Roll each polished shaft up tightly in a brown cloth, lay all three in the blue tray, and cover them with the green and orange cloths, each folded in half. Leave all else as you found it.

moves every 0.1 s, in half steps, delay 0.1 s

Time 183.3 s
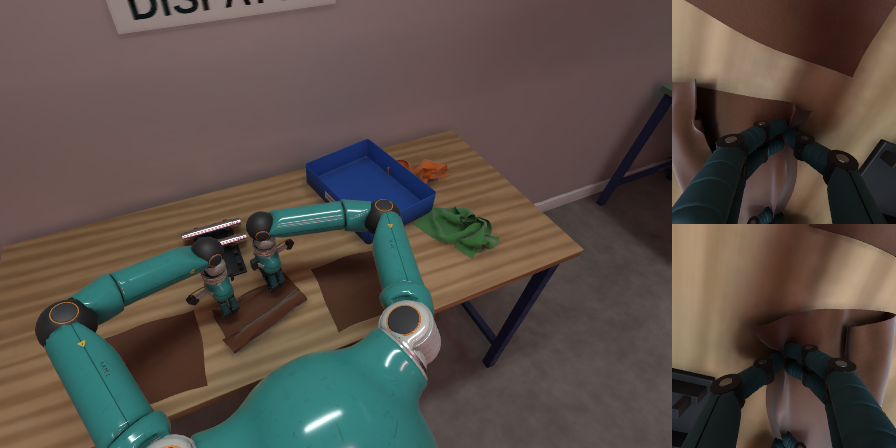C547 R458740421499600501566501425000t500493646i512507647m488509647e532684430 L431741399500600500434500575000t500507646i512496647m488494647e384666343

R504508498t500506500i500495500m500495500 L500504500i500502499m500503499
R504508498i500494499m500494499 L501504498t500494498i500505498m500505498
Rt500502499i500494499m500493499 Lt500492496i500507497m500507497
R505510497t500507497i500494498m500495498 L500504497t500492496m500507497
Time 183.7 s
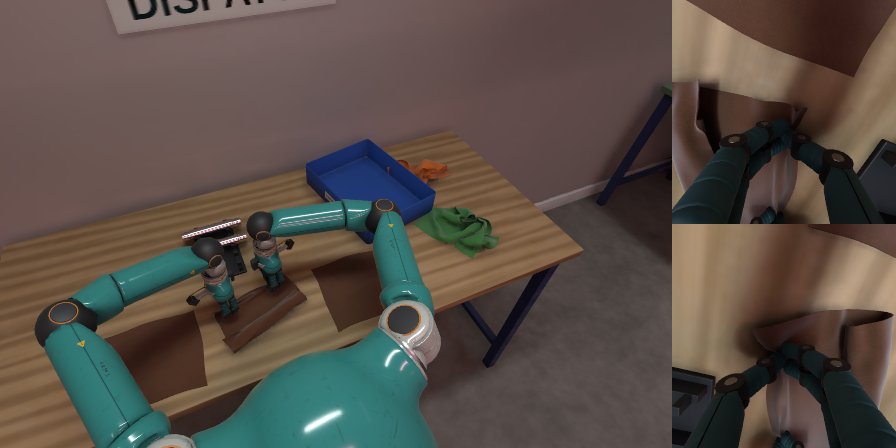C547 R458740421499600501566501425000t500493647i512506648m488506648e533684430 L432741399500600500434500575000t500505646i512498647m488497647e384666343

Rt500511495i500492496m500492496
Ri500492496
Rt500512495
hold
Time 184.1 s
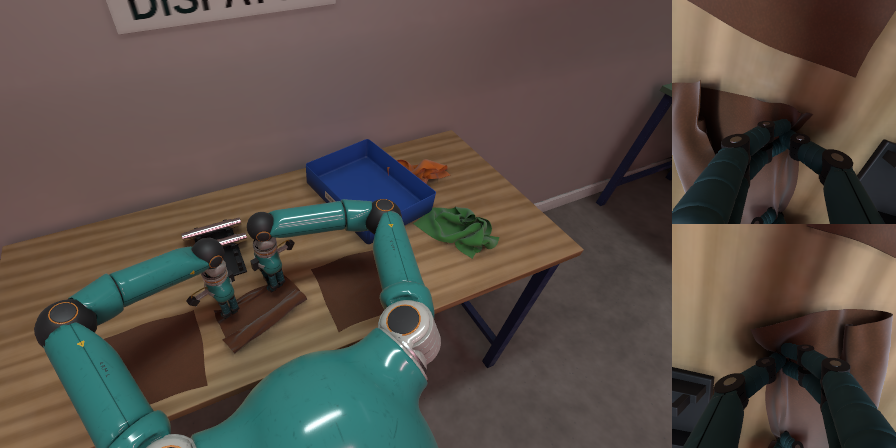C547 R458740421499600501566501425000t500493647i512505648m488505647e533684430 L432741398500600500434500576000t500504645i512499647m488498647e384666343

hold
R504506498t500514494i500490496m500490496 L500498500t500491495i500508496m500508496
R504500498t500524486i500482490m500482491 L500492500t500481489i500516492m500516492e501488498
R503494500t500534477i500473484m500474485 L500488500t500472480i500524485m500524485
R502488501t500536474i500471482m500472483 L500484500t500471478i500525483m500525484
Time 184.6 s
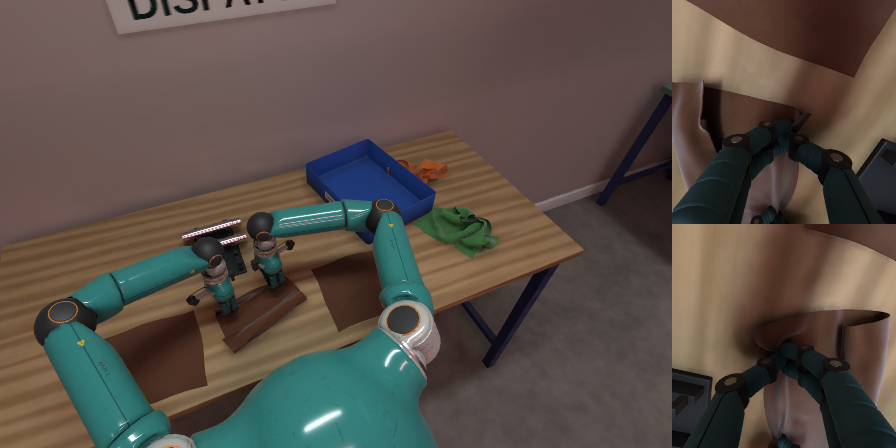C547 R459739420500600500566500425000t500495646i512504647m488504647e533684430 L432740398500600500434500575000t500500643i512502646m488501646e384665343

R500484500e500484500 L500480500i500524484
R501484498 L501482498t500475481i500520487m500520487
R503482497 L503482497t500481486i500514491
R503482497 L504482495t500482486m500514491
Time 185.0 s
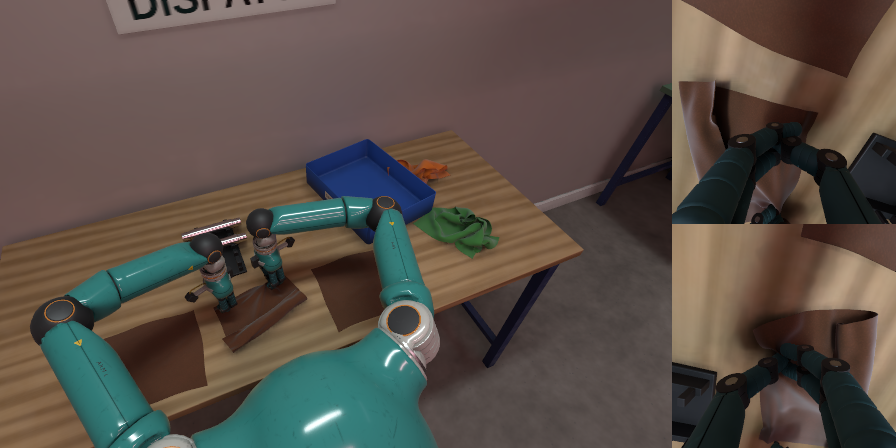C547 R459736420500600500566500425000t500496646i512504647m488503647e533681430 L432736398500600500434500575000t500491639i512510641m488509641e384662342

R504482495 L505480494t500514507i500486506m500487506
R507482492 L507480492
R508482491 L508482491
R508484491 L508482491
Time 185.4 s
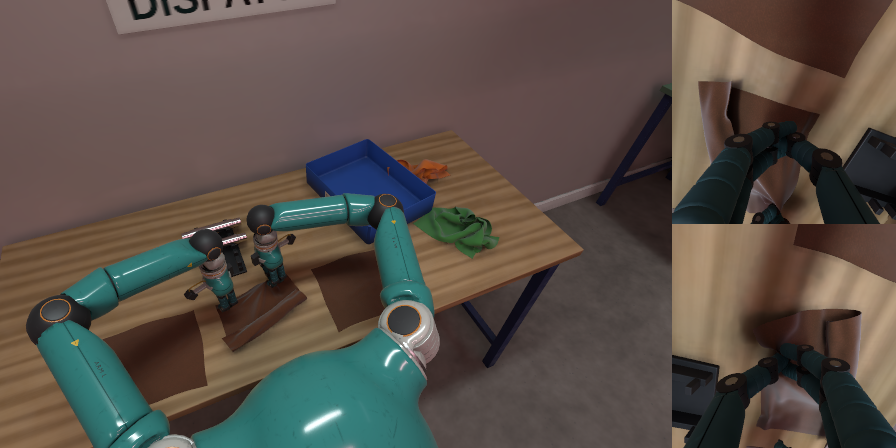C547 R461732419500600500566500425000t500496646i512504647m488503647e534679430 L433731396500600500434500575000t500492639i512505643m488504644e384660341

R507486492 L508482491t500514506
R507486492 L508484491
R508486491 L508486491
R508486491 L508486491i500490504m500491504
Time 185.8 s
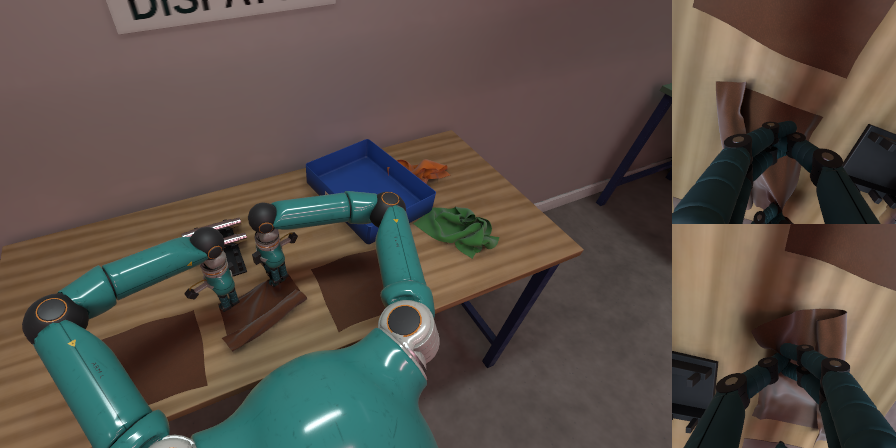C547 R462729417500600500566500425000t500496646i512504647m488503647e535678430 L435728395500600500434500575000t500492639i512505643m488504643e384658341

R508488491 L509488489t500514506m500490504
R507490492 L508490491
R507492492 L507490492i500489504
R505494494 L507492492t500515506
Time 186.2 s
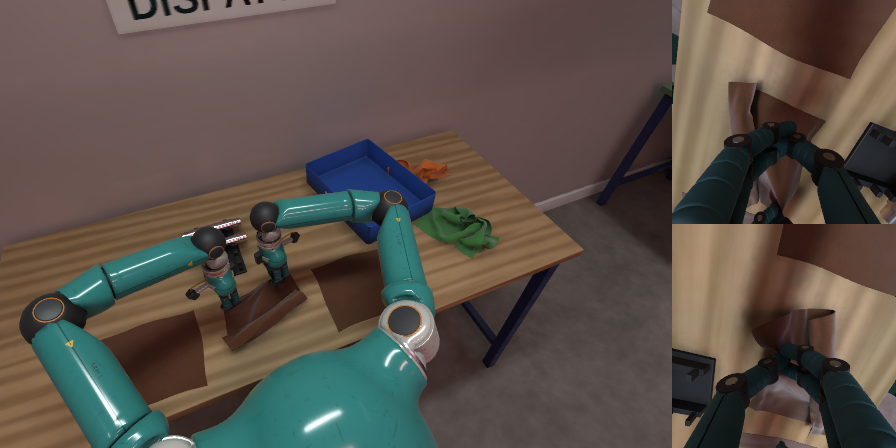C547 R464726415500600500566500425000t500496646i512504647m488503647e536676430 L437725392500600500434500575000t500492638i512505643m488504644e384656340

Li500489505m500489504
R501500498
Li500488505m500489505
R500500500 Lt500515506i500488505m500488505
hold
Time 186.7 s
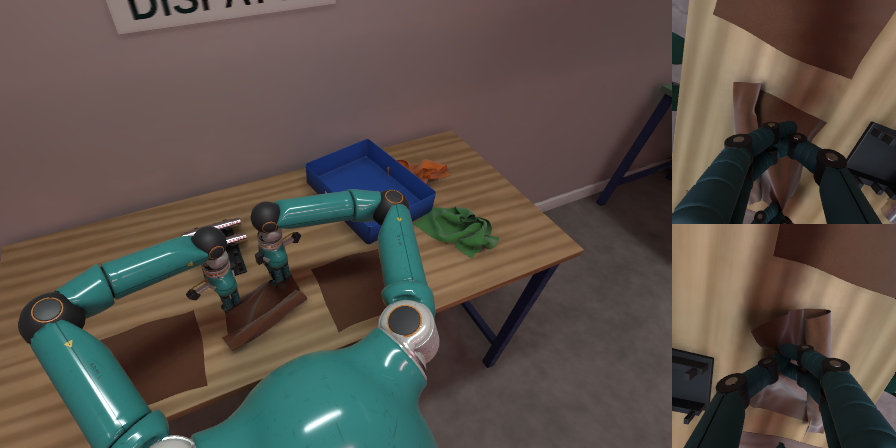C547 R464726415500600500566500425000t500496646i512504647m488503647e537676430 L437725392500600500434500575000t500493638i512506643m488505643e384656340

Li500487505
Lt500515506
hold
Lt500515506i500487506m500487506
hold
Lt500515506m500487506
Lt500515505
hold
Lt500515505
hold
Lt500514505m500486506
Li500486506
hold
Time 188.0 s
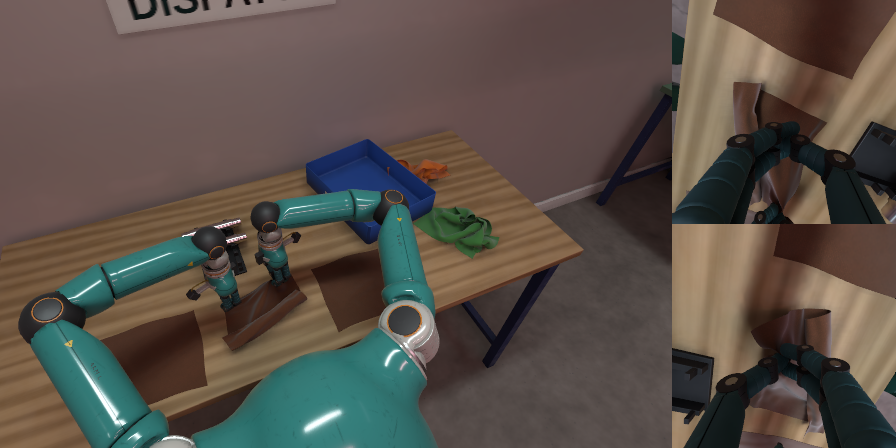C547 R464726415500600500566500425000t500496646i512504647m488503647e537676430 L437725392500600500434500575000t500497636i512509642m488508642e384656340

Lt500513504m500486506
hold
Li500486507
Lt500513505i500485507m500485507
Lt500511504i500486506m500486506
Li500486506
Lt500525509i500484507m500485507
Lt500566508i500486506m500486506
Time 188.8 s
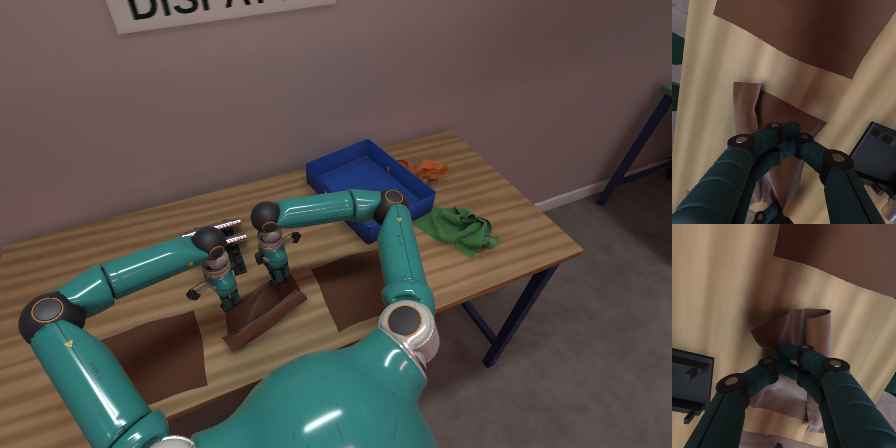C547 R464726415500600500566500425000t500496646i512504647m488503646e537676430 L437725392500600500434500575000t500498636i512509642m488508642e384656340

Lt500573506
hold
Lt500518498i500501499m500501499
Lt500480501i500515491m500515491
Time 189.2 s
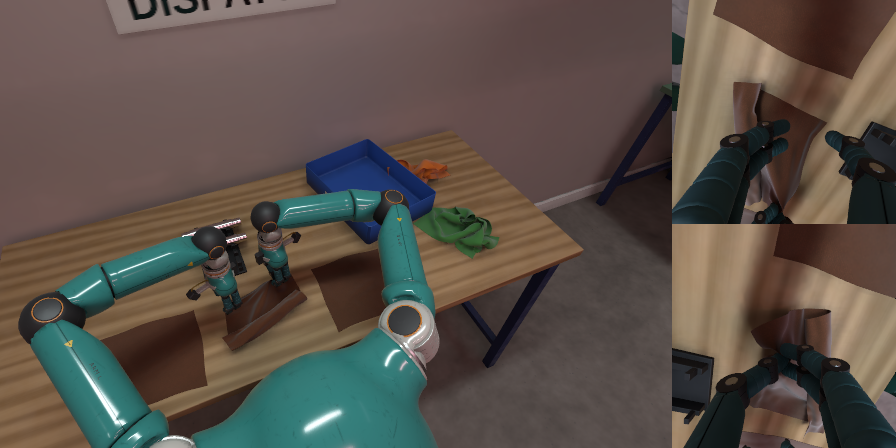C547 R464726415500600500566500425000t500496646i512504647m488503646e537676430 L437725392500600500434500575053t500566644i512496647m488496647e384656340

Lt500460500i500524484m500524484
Lt500466499i500519487m500519487
Lt500514498i500485508m500486508
Lt500517500
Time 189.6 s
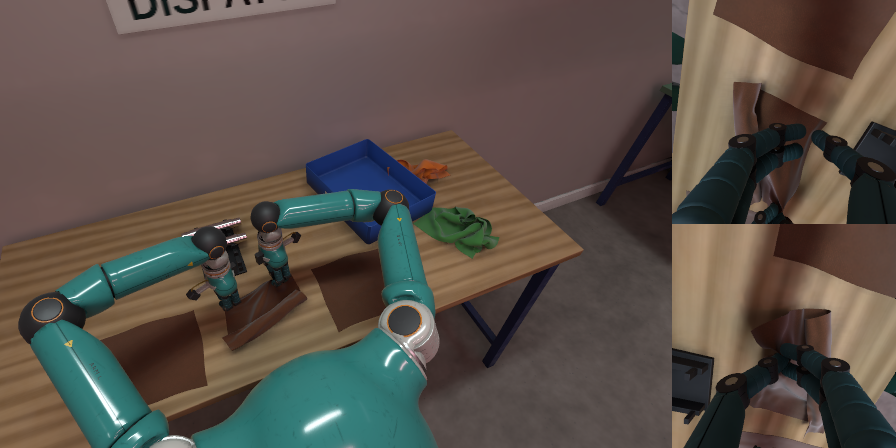C547 R464726415500600500566500425000t500496646i512504647m488503647e537676430 L437725392500600500434500575000t500531645i512518634m488517634e384656340

Lt500508499i500480511m500480511
Lt500498499
Lt500498500
Lt500498500m500499500
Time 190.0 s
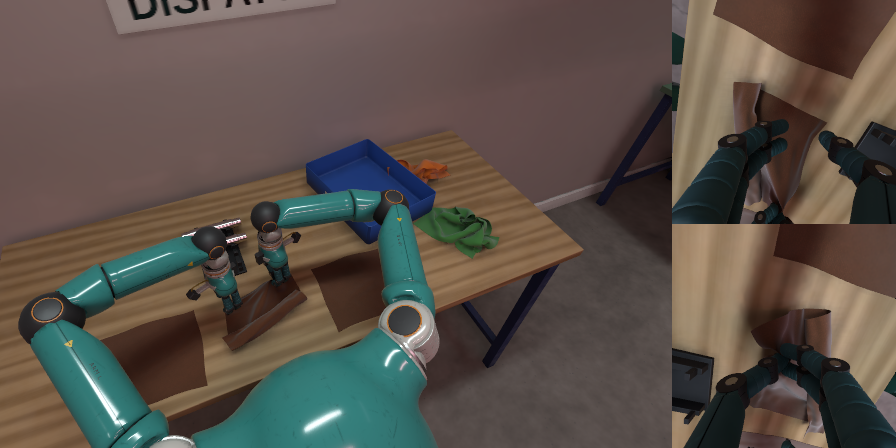C547 R464726415500600500566500425000t500496646i512504647m488503646e537676430 L437725392500600500434500575033t500546645i512496647m488495647e384656340

Lt500495500
Lt500494501m500501500
Lt500494501
Lt500495501i500501500
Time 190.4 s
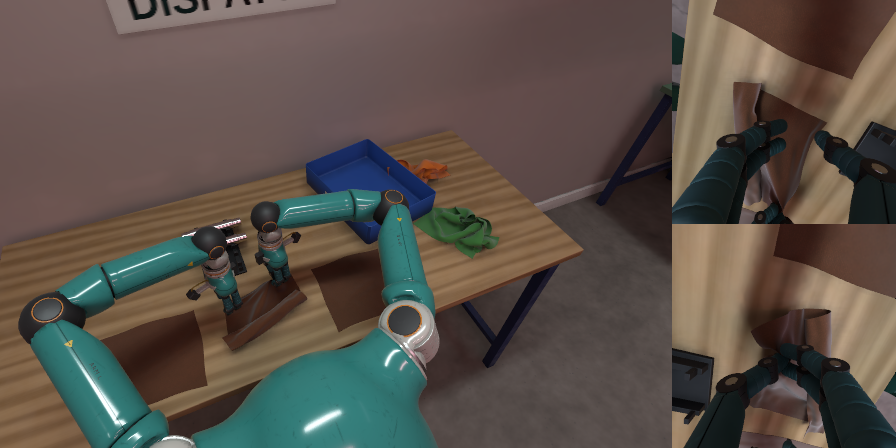C547 R464726415500600500566500425000t500496646i512504647m488503646e537676430 L437725392500600500434500575028t500541645i512495647m488496647e384656340

Lt500495500
Lt500495500
Lt500495500
Lt500495500
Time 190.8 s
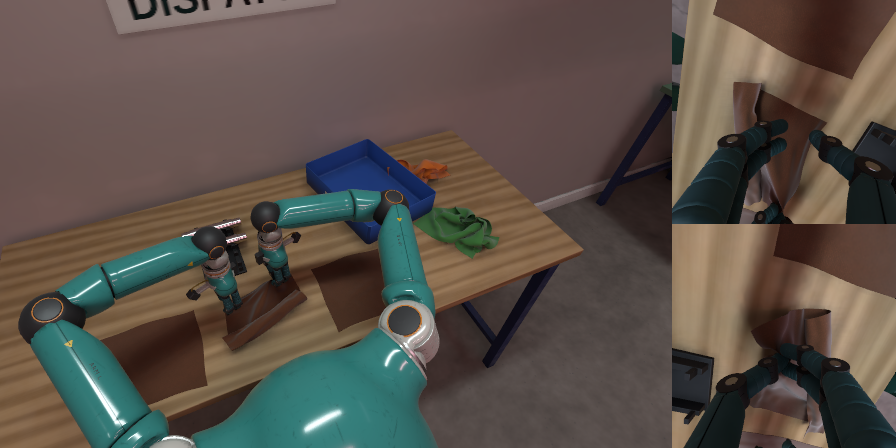C547 R464726415500600500566500425000t500496646i512504647m488503647e537676430 L437725392500600500434500575022t500536646i512496647m488496647e384656340

Lt500495500
Lt500495500
Lt500495500
Lt500495500
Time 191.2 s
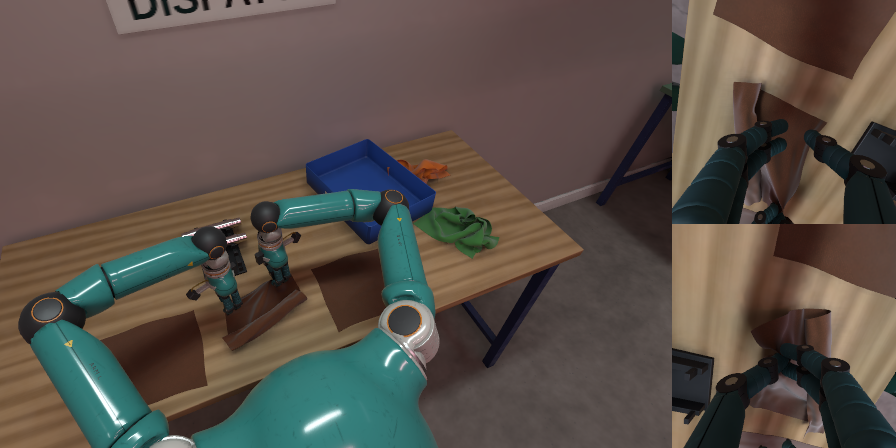C547 R464726415500600500566500425000t500496646i512504647m488503647e537676430 L437725392500600500434500575016t500530646i512496647m488496647e384656340

Lt500494500
Lt500495500
Lt500494500
Lt500494500
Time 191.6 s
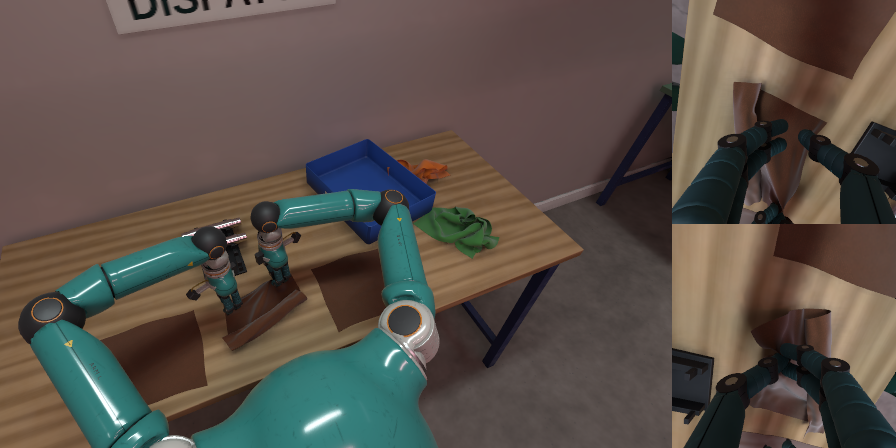C547 R464726415500600500566500425000t500496646i512504647m488503647e537676430 L437725392500600500434500575009t500523646i512496647m488496647e384656340

Lt500494500
Lt500494500
Lt500495500i500491500m500492500
L502500501500502500500t500505500i500482500m500482500
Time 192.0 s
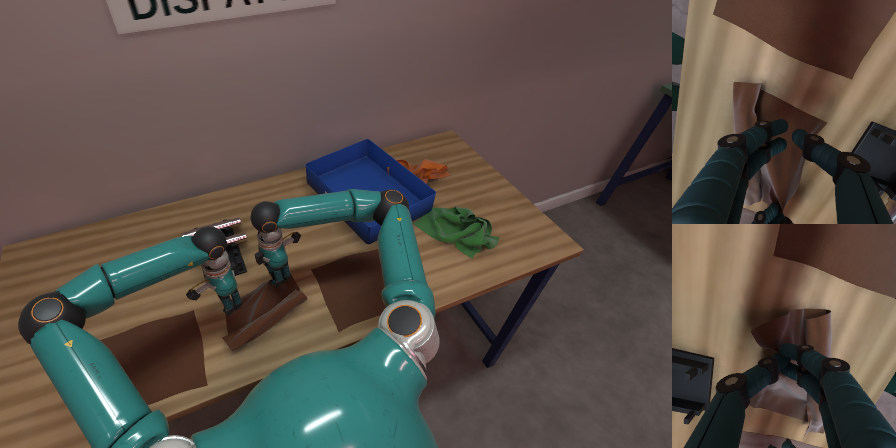C547 R464726415500600500566500425000t500496646i512504647m488503646e537676430 L437725392500600500434500575003t500516646i512495647m488495647e384656340

L500500503t500508500i500482500m500482500
L499500504500504500500
L499500504500506500500
L498502506500508500500
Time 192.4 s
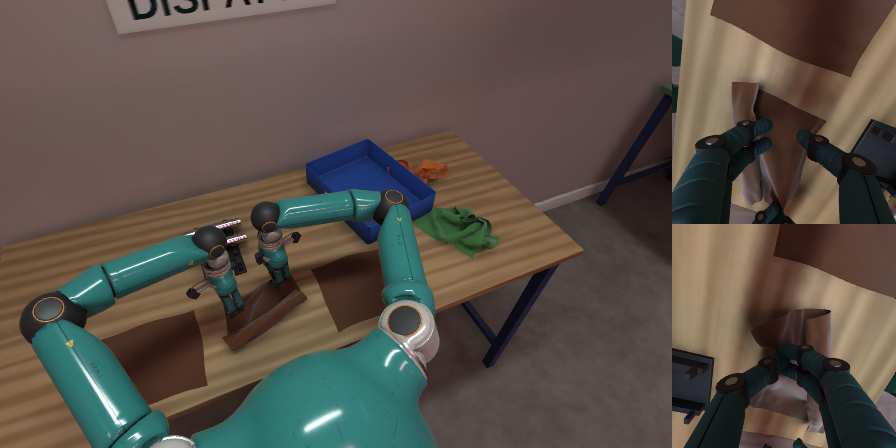C547 R464726415500600500566500425000t500496646i512504647m488503646e537676430 L437725393500600500437500577028t500523646i512478647m488478647e384656340

L499504507500508500500
L499504507500510500500
L499504510501510498500
L498508511501510498500
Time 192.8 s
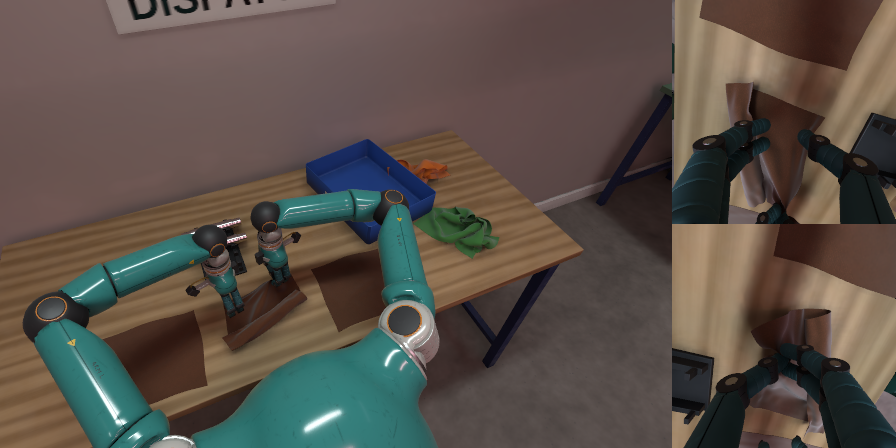C547 R464726415500600500566500425000t500496646i512504647m488503646e537676430 L437726394500600500442500582029t500524646i512477647m488477647e385657341

L498510511500512500500
L498510511500512500500
L499512510500512500500
L499514513500514500500
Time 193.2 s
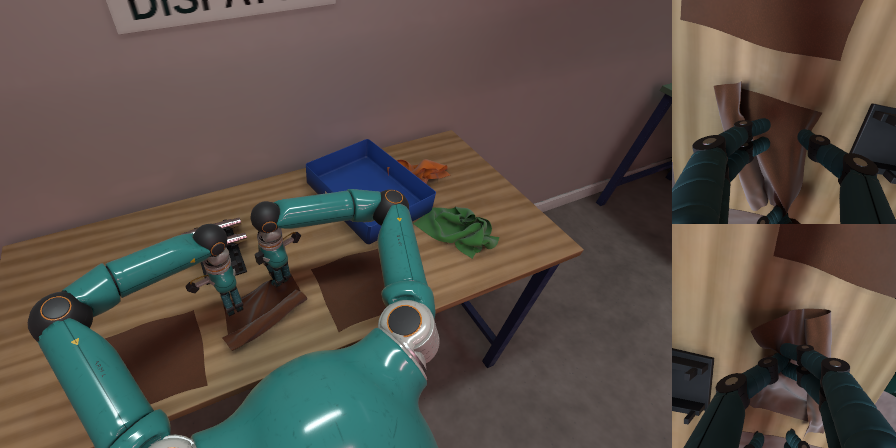C547 R464726415500600500566500425000t500496646i512504647m488503646e537676430 L437728397500600500450500587029t500524646i512477647m488477647e385660342

L498514514500514500500
L498514514500512500500
L500518516500512500500
L500522516500512500500
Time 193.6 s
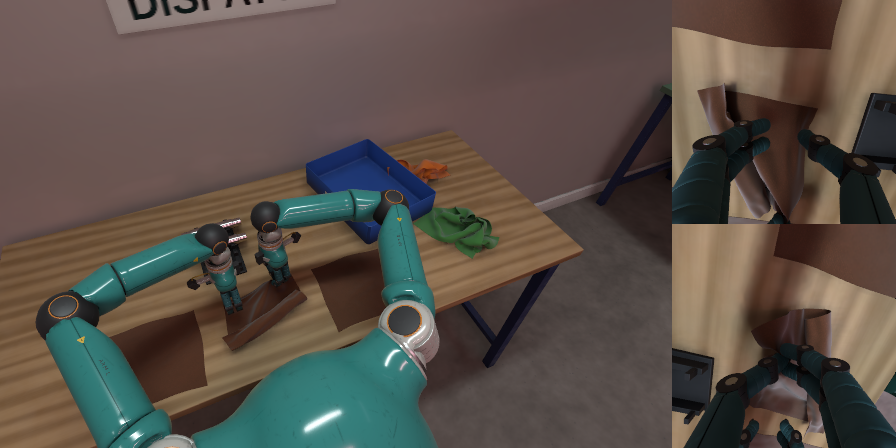C547 R464726415500600500566500425000t500496646i512504647m488503647e537676430 L437731400500600499459501591029t500524646i512477647m488477647e387662345

L500524516502512501500
L499524513502510501500
L501524508500510500500
L500522506
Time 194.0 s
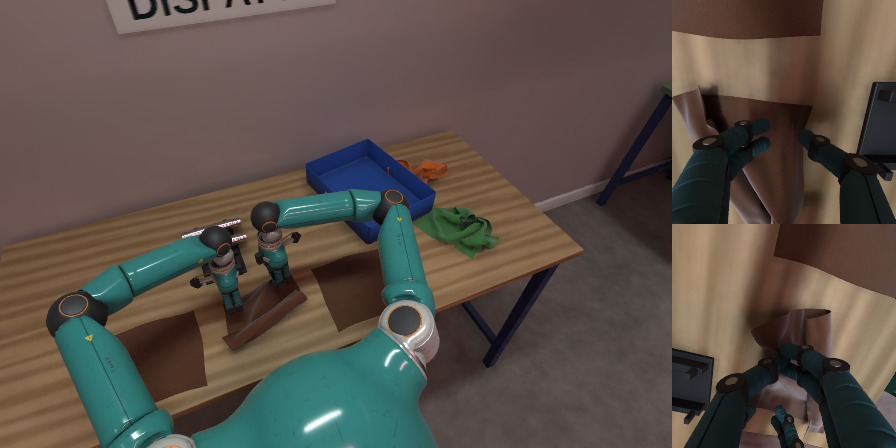C547 R464726415500600500566500425000t500496646i512504647m488503647e537676430 L436737403500600499467500594029t500524646i512477647m488477647e388666347

L502520501
L500518500
L500516500
L500514500
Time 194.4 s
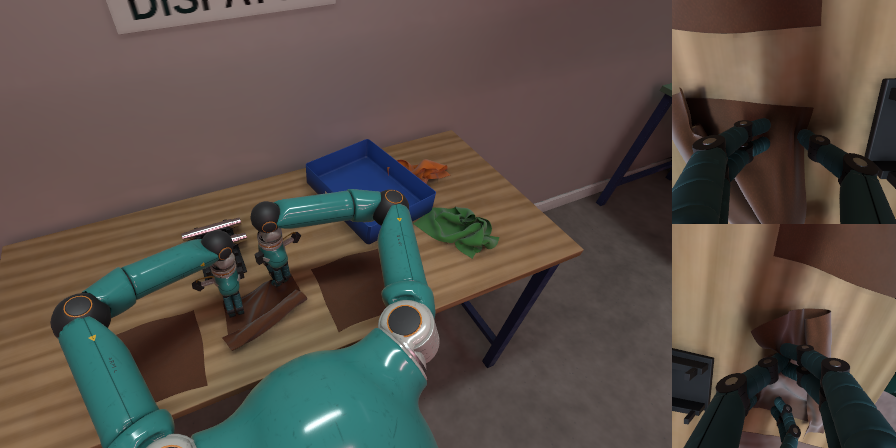C547 R464726415500600500566500425000t500496646i512504647m488503647e537676430 L436741403500600500467500594029t500524646i512477647m488477647e388668347

L500510500
hold
L498506499t500501500
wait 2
Lt500496500i500505500m500505500
L500506497
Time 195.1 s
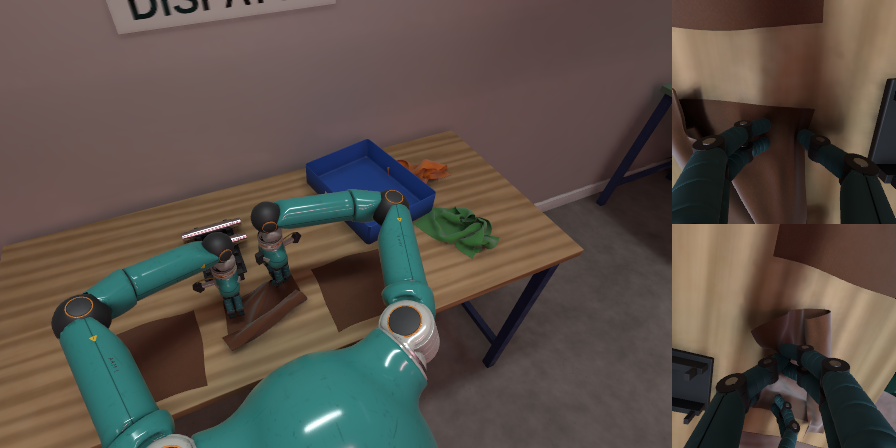C547 R464726415500600500566500425000t500496646i512504647m488503647e537676430 L436741403500600500467500594029t500524645i512477647m488477647e388668347

Lt500496500i500505500m500505500
Lt500496500i500505500m500505500
Lt500496500i500505500m500505500
Lt500496500i500505500m500505500
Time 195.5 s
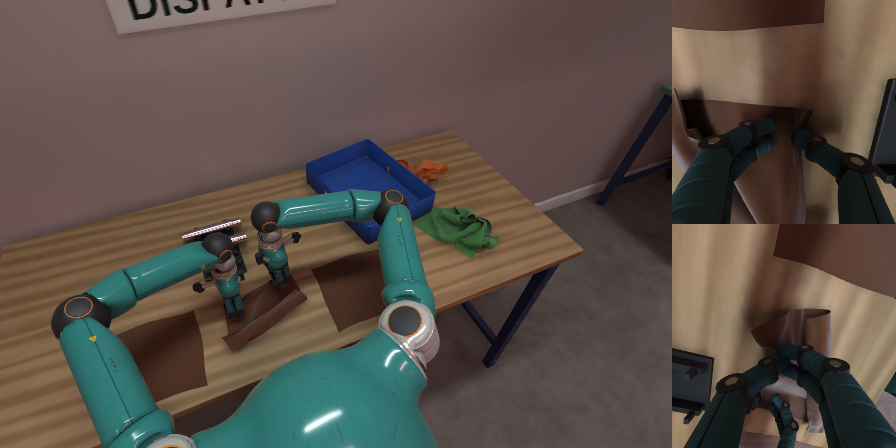C547 R464726415500600500566500425000t500496646i512504647m488503647e537676430 L437741403500600500467500594018t500519645i512483646m488483646e388668347

Lt500496500i500505500m500505500
Lt500496500i500505500m500505500
Li500505500m500505500
Lt500497500i500505500m500505500
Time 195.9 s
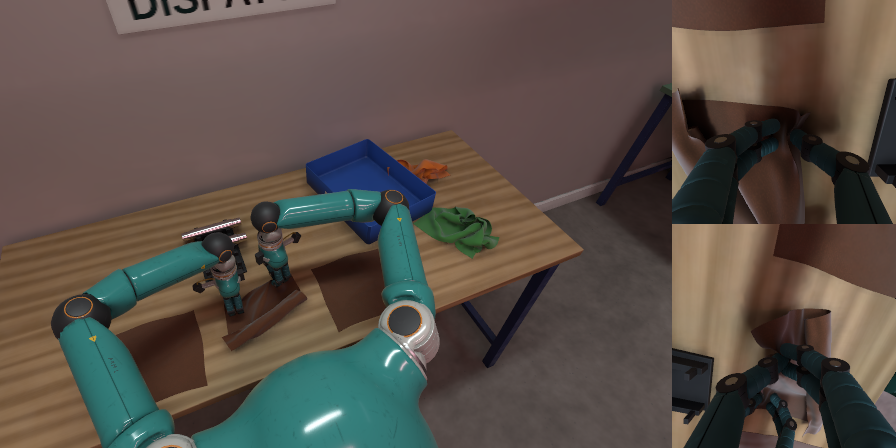C547 R464726415500600500566500425000t500496646i512504647m488503647e537676430 L437741403500600500467500594008t500514645i512489646m488488646e388668347

Lt500497501i500505500m500505500
Lt500497501i500505500m500505500
Lt500496500i500505500m500505500
L500506500500500500500t500496500i500505500m500505500
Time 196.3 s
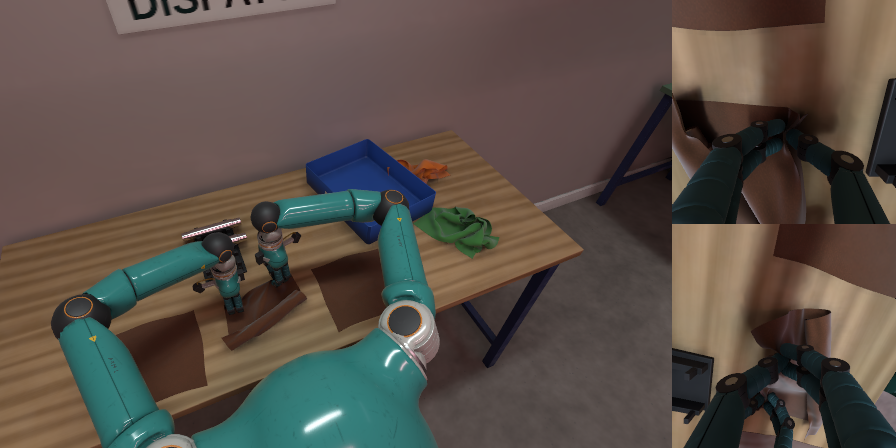C547 R464726415500600500566500425000t500496646i512504647m488503647e537676430 L437741403500600500467500594000t500510645i512494647m488492647e388668347

Lt500496500i500505500m500505500
Lt500495500m500506500
Lt500498499i500503499m500503499
Lt500493497i500506497m500506497
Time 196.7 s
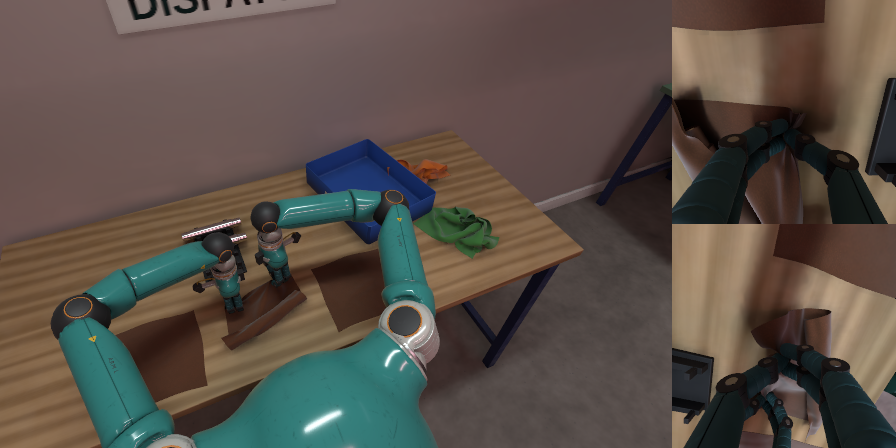C547 R464726414500600500566500425000t500496646i512504647m488503647e537676430 L437741403500600500467500595000t500509646i512496648m488495648e388668347

Lt500490495i500509496m500508496
Lt500490496
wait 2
L500508497
hold
L500508497
hold
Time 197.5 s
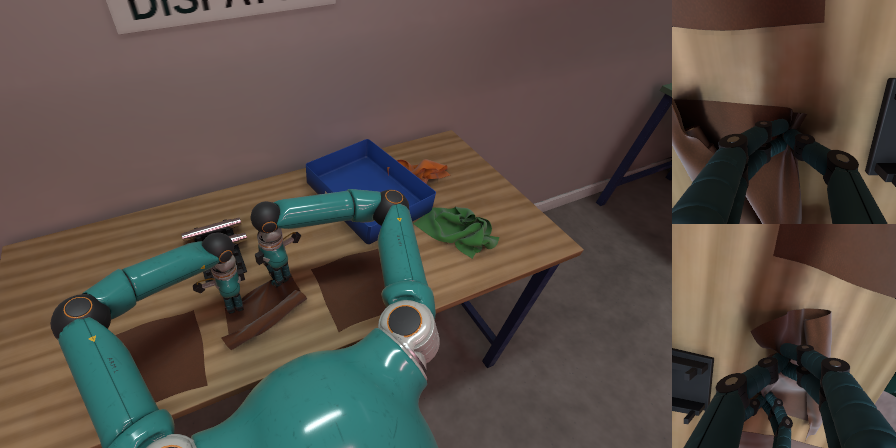C547 R464726415500600500566500425000t500496646i512504647m488503647e537676430 L437741403500600500467500595000t500508646i512497647m488496647e388668347

L501508496
hold
L500508494
hold
L500508494
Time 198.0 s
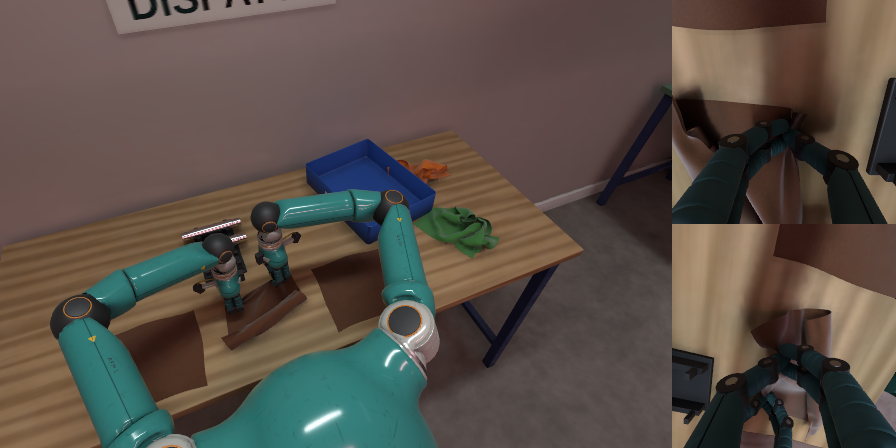C547 R464726415500600500566500425000t500496646i512504647m488503647e537676430 L437741402500600501467499595000t500508646i512497647m488496647e388668347

hold
L501508496
L501508496
hold
L500508494e502498501
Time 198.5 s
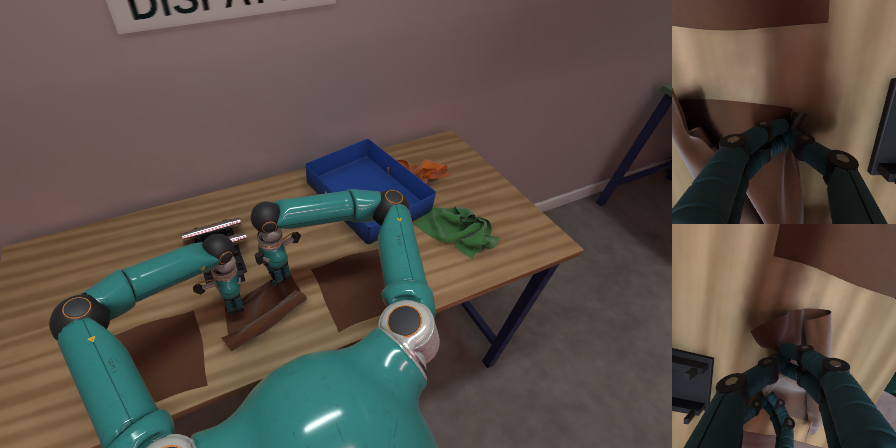C547 R464726415500600500566500425000t500496646i512504647m488503647e537676430 L437741402500600501467499594000t500508646i512497647m488496647e387668347

Le502498501
hold
hold
L500504494
L500502494498498499500
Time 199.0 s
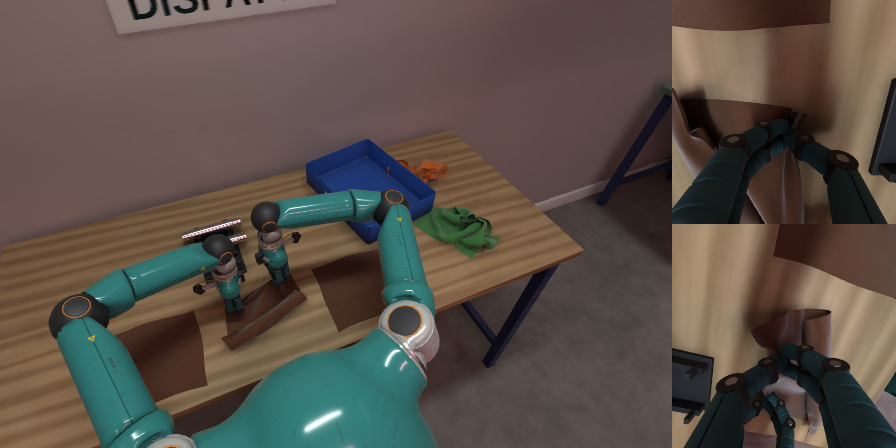C547 R464726415500600500566500425000t500496646i512504647m488503647e537676430 L437741402500600501467499594000t500508646i512497647m488496647e388667347

L498498496498494499500
L498492496500494500500
L498488499500494500500
L498488499500494500500
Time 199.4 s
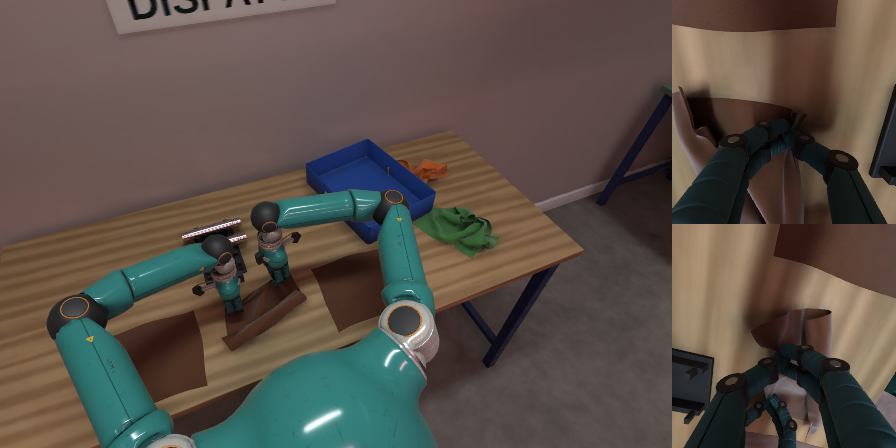C547 R464726415500600500566500425000t500496646i512504647m488503647e537676430 L437740400500600500464500593000t500508646i512497647m488496647e387666346

L500488497500494500500
L500488497500494500500
L500490497500494500500
L500490497499494502500
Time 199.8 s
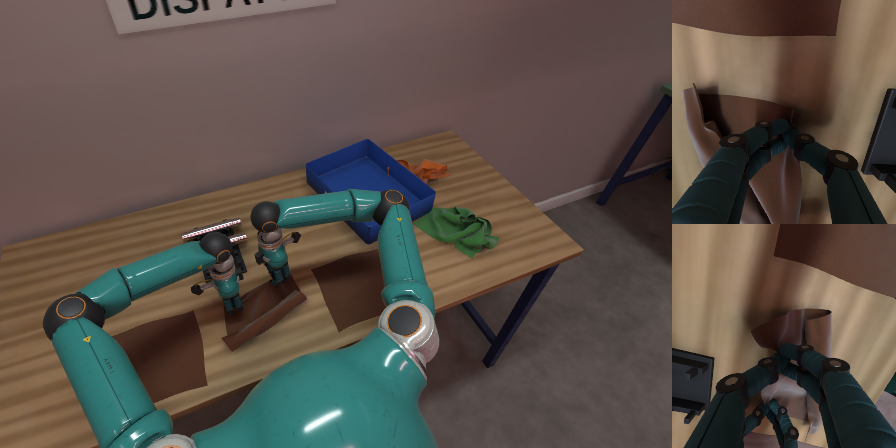C547 R464726415500600500566500425000t500496646i512504647m488503647e537676430 L437738400500600500460500592000t500508646i512497647m488496647e387665345

L498492499499496502500
L500494500500496500500
hold
hold
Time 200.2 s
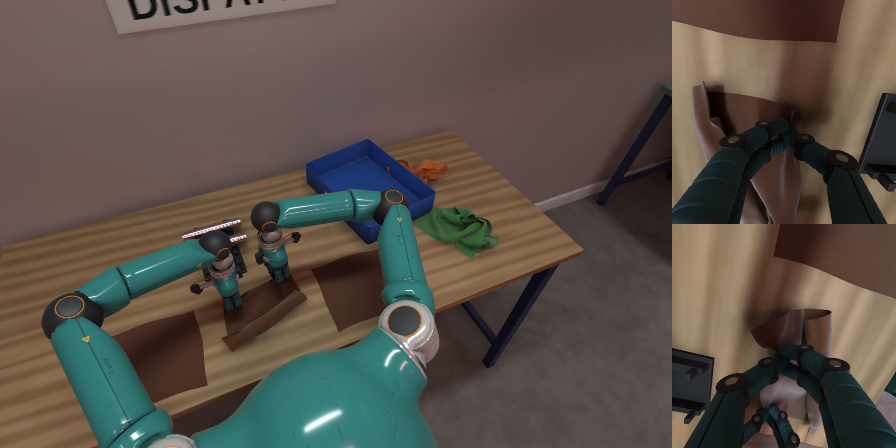C547 R464726415500600500566500425000t500496646i512504647m488503647e537676430 L437736400500600500457500590000t500508646i512497647m488496647e387664345

L498500499
hold
L500500500
hold
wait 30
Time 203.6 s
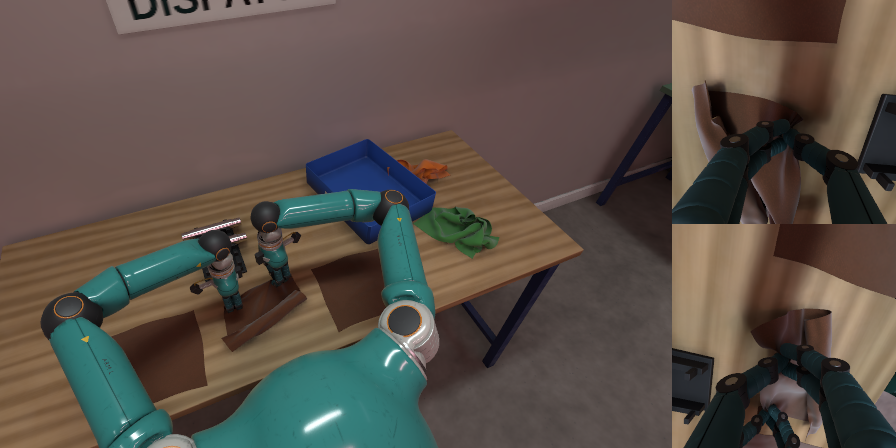C547 R464726415500600500566500425000t500496646i512504647m488503647e537676430 L437736400500600500457500590000t500508646i512498647m488496647e387664345

hold
hold
R501498498 L500494497500498500500
R503496497 L498488496500496500500
R504494495 L498484493500494500500
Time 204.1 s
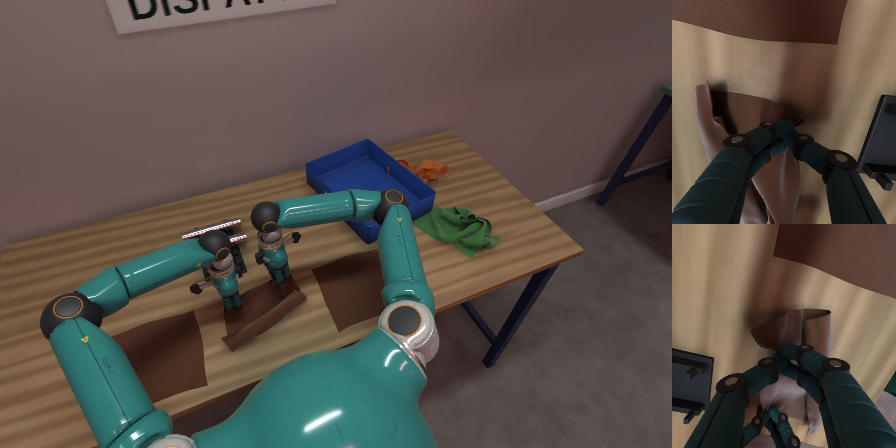C547 R464725414500600500566500425000t500496646i512504647m488503647e537676430 L436735399500600500455500589000t500507646i512502645m488496647e386663345

R504492495 L498482490500492500500
R505492494 L498480490500492500500
R507494492 L499480489500492500500
R508496491 L501480487500490500500
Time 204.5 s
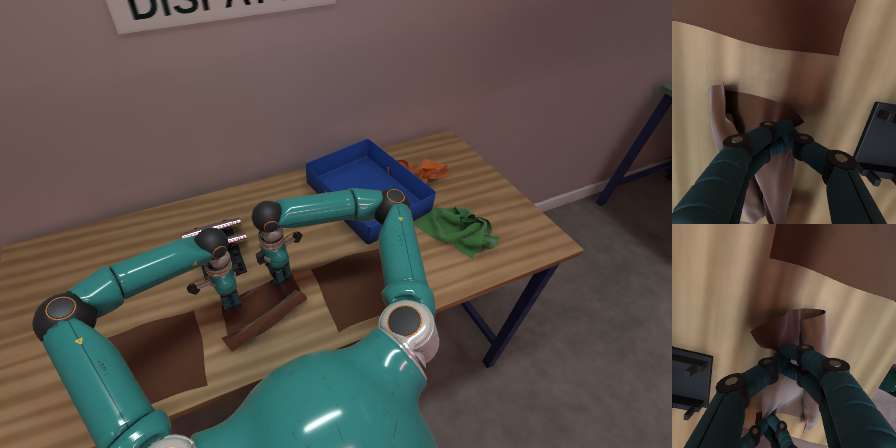C547 R465724413500600500566500425000t500496646i512504647m488503647e538675430 L436731397500600500450500587000t500507646i512501645m488496647e385661343

R508496491 L502480486500490500500
R508494491 L503480484498490499500
R509494489 L505480483498490499500
R512496489 L506482481500488500500
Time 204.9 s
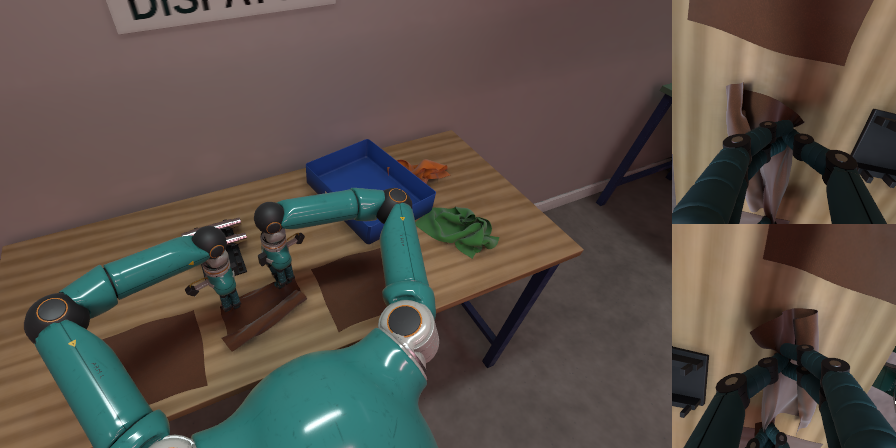C547 R467723411500600500566500425000t500496646i512504647m488503647e538675430 L437727394501600500444500583000t500507646i512501645m488496647e384659341

R512496489 L509482478500490500500
R512498489 L510484477499490502500
R511500491 L511486475499490502500
R511500491498502499500 L513490474500492500500
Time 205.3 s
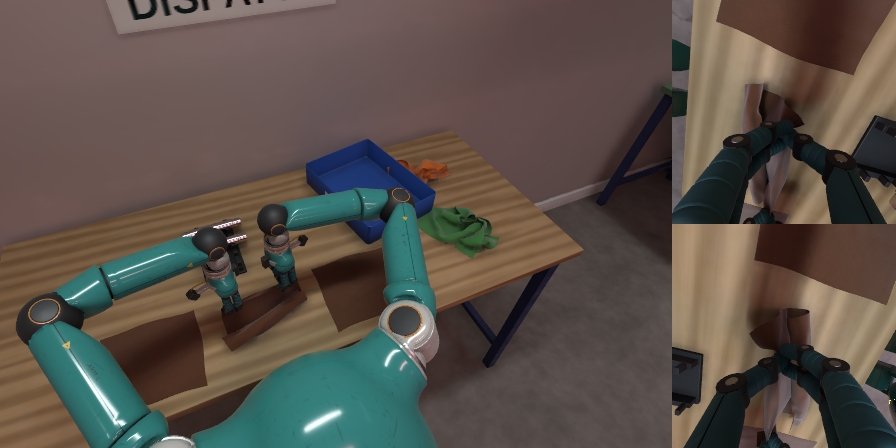C547 R469722408499600500566501425000t500496646i512504647m488503647e540674430 L439723389500600500437500578000t500506645i512502645m488495647e384655339

R512500489 L511492475500492500500
R512502489 L511496475
R512502492 L513500477e503490497
R511502494e508492499 L513500479e503488497
